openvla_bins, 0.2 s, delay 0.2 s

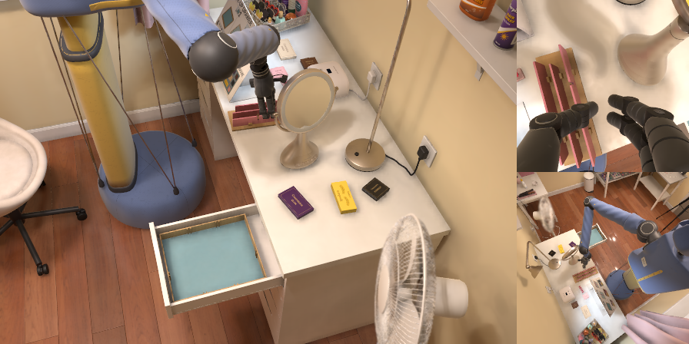R 49 -230 1850, 22 63 75, -14 78 -61, 13, tips 0 -19 177, 15 17 178, -15 17 178. Base. Camera 1558, 2 -63 -77

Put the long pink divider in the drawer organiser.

152 111 148 128 96 119 23 128 128 128 128 128 128 128 128 128 128 128 128
